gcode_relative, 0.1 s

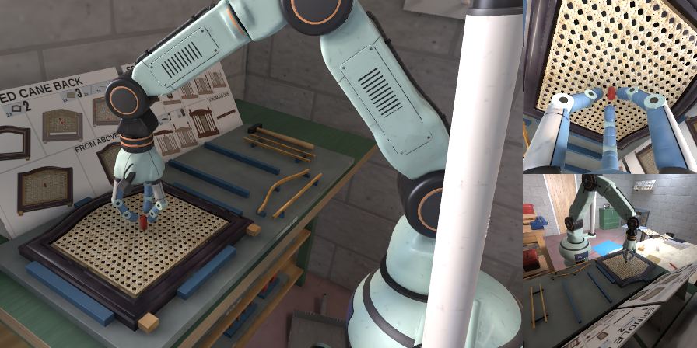R 470 168 91, -3 -2 -100, 100 -3 -3, 24, tips 0 -20 146, 17 10 147, -18 10 147. Base. Camera -36 680 586, 38 -79 -48, -87 -48 10

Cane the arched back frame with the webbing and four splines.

G91 G1 X0.2 Y0.8 Z5.1
